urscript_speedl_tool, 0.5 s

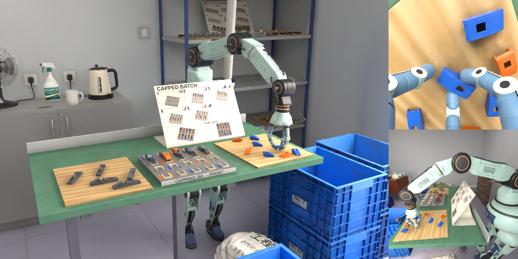R 367 566 1624, -4 100 -6, -56 -7 -83, 32, tips 0 -34 147, 17 9 147, -17 9 148. Base. Camera 603, 0 29 96, 100 1 0

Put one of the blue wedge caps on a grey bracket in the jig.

speedl(in_tool([-0.092, 0.096, -0.074, 0.00, 0.01, -0.24]), a=5)
rq_move(224)
set_thumb([0.000, 0.000, 0.000])
set_index([0.000, 0.000, 0.000])
set_middle([0.000, 0.000, 0.000])
set_base([0.000, 0.000, 0.000])
